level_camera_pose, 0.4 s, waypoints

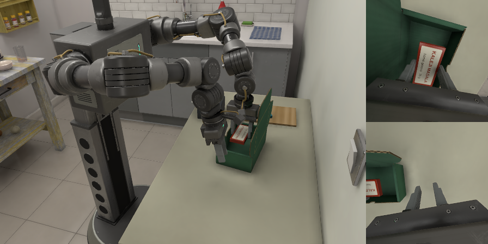R 97 597 738, 21 97 -11, -30 -4 -95, 30. L 190 639 919, 0 100 0, -89 0 46, 54. Base. Camera 734, -3 53 85, 100 5 0
R524649434521597489470496405030 L548660480500600500411500546054 B500500500

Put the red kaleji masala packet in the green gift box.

L547676480500600500411500546051
